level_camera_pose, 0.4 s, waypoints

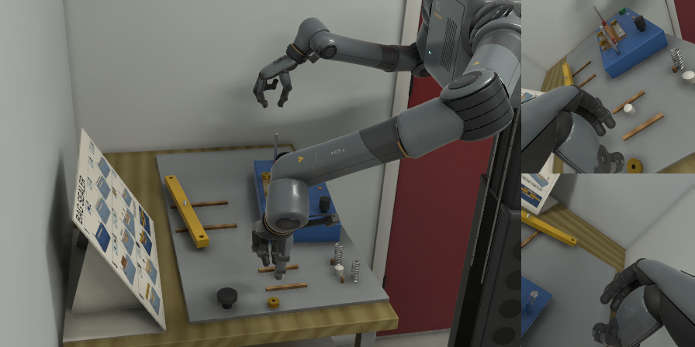R 55 631 1763, 0 100 1, -100 0 -3, 27, tips 17 25 123, 25 68 124, 6 69 124, -13 40 66. L 53 745 1112, 0 100 0, 27 -1 -96, 34, tips 17 -22 123, 26 -72 125, 6 -72 125, -13 -40 67. Base. Camera 840, 1 44 90, 100 -3 0
R514658691500600501400500497027t500500500i500500500m500500500r500500500 L513686528500600500527499404034t500500500i500500500m500500500r500500500 B500500500

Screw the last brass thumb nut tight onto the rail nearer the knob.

Ri500501500 L514696523500600500538500408034r500500499
